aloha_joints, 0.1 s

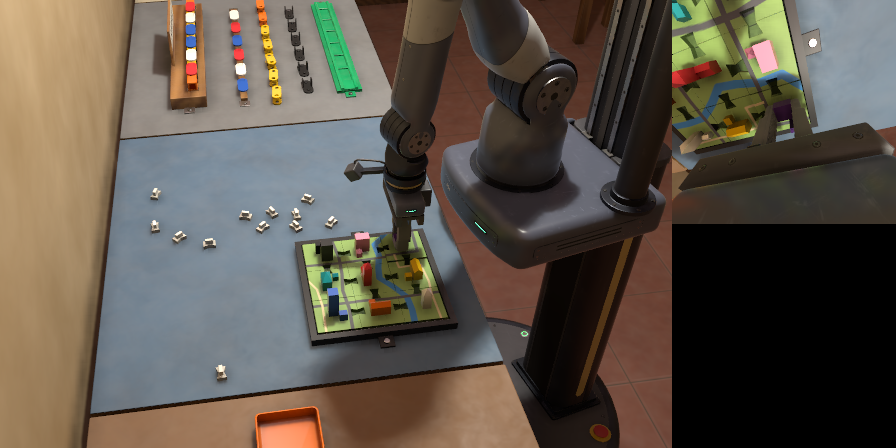R joints -3 39 132 -1 8 17, 288 13 884, 0 0 -100, -21 -98 0, 23. Torso joints 589. Base. Camera 753 916 1768, -27 -71 -64, -93 36 -1
[-0.059, 0.686, 2.307, -0.019, 0.147, 0.292, 0.21, 0.589, 0.000, 0.000, 0.000]

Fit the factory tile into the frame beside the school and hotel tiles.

[-0.059, 0.694, 2.309, -0.023, 0.138, 0.295, 0.00, 0.589, 0.000, 0.000, 0.000]
